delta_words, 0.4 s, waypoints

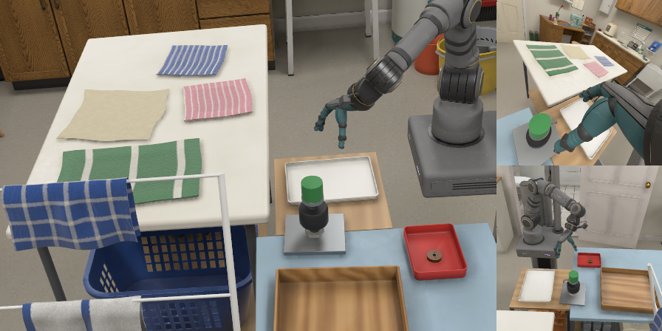R 98 943 1373, -30 93 -22, -45 6 89, 81, tips 13 -10 103, 18 89 104, 4 90 105. Base. Camera 1221, -6 59 80, 100 10 0

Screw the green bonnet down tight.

R right 3 up 3 away 2 ccw 1 tipleft 1t500500500i500500499m500500499 B500500500
